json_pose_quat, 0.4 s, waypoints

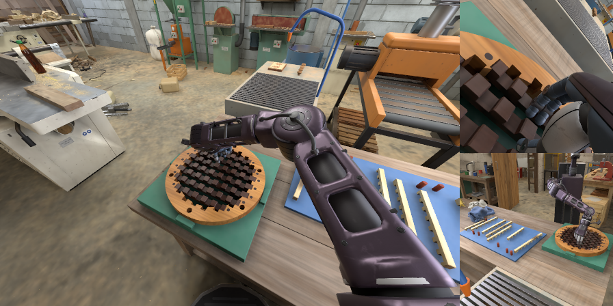R 581 44 69, -2 -7 -100, 90 -43 1, 24, tips 13 21 104, 20 58 105, 5 58 105, -8 35 52, -18 33 48. Base. Camera 133 1 535, 71 1 -70, 2 -100 0
{"arm": {"position": [0.581, 0.044, 0.069], "rotation": [0.025, 0.844, 0.534, -0.028], "gripper": 0.024, "thumb": [0.013, 0.021, 0.104], "index": [0.020, 0.058, 0.105], "middle": [0.005, 0.058, 0.105], "ring": [-0.008, 0.035, 0.052], "little": [-0.018, 0.033, 0.048]}, "base": [0.000, 0.000, 0.000]}

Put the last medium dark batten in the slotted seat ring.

{"arm": {"position": [0.581, 0.044, 0.089], "rotation": [0.024, 0.844, 0.535, -0.028], "gripper": 0.023, "thumb": [0.013, 0.022, 0.104], "index": [0.020, 0.057, 0.105], "ring": [-0.008, 0.033, 0.055], "little": [-0.018, 0.033, 0.050]}}
